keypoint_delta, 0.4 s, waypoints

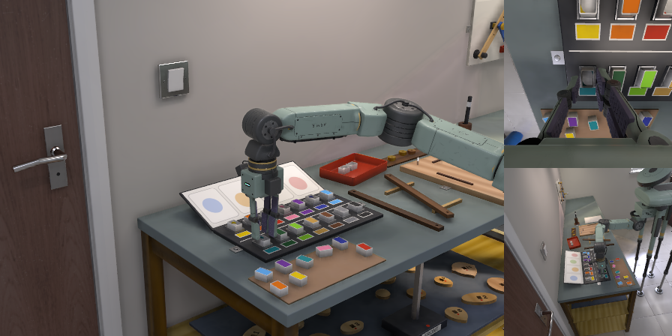R 20 645 1362, 0 100 0, 78 0 63, 27. Base. Camera 685, 0 34 94, 100 1 0

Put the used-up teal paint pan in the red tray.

R500513500512499510487499490 B500500500
